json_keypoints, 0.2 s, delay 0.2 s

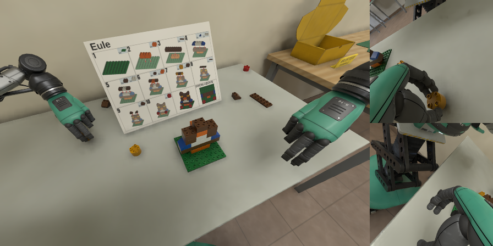R 418 -226 91, 1 0 -100, -64 77 -1, 55, tips 15 12 124, 24 81 125, 6 82 125, -10 40 66, -21 39 60. L 451 403 33, 1 0 -100, 56 83 0, 24, tips 15 -27 124, 23 -67 126, 6 -66 125, -10 -40 59, -21 -40 54. Base. Head 8 30. Camera 221 13 382, 66 12 -74, 13 -99 -4
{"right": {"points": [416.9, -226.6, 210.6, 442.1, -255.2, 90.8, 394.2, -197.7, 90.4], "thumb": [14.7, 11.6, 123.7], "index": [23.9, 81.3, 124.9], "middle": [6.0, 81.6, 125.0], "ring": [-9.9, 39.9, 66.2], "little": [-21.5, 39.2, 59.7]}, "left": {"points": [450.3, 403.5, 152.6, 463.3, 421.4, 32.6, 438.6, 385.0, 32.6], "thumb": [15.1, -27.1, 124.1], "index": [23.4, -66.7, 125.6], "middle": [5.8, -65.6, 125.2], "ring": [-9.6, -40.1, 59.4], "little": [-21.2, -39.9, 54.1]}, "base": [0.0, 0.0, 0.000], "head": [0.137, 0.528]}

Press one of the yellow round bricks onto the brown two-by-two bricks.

{"right": {"points": [416.8, -226.9, 210.5, 442.1, -255.6, 90.7, 394.0, -197.9, 90.3], "thumb": [14.8, 11.1, 123.4], "index": [23.9, 81.2, 124.9], "middle": [6.0, 81.7, 124.9], "ring": [-9.9, 39.8, 66.2], "little": [-21.3, 39.2, 59.8]}, "left": {"points": [453.5, 352.9, 204.4, 463.0, 364.7, 84.4, 445.6, 340.5, 84.4], "thumb": [16.1, -38.9, 121.2], "index": [22.7, -59.1, 123.5], "middle": [5.8, -59.1, 123.2], "ring": [-9.5, -41.1, 57.0], "little": [-21.3, -41.2, 51.4]}, "base": [0.0, -0.1, 0.000], "head": [0.136, 0.528]}
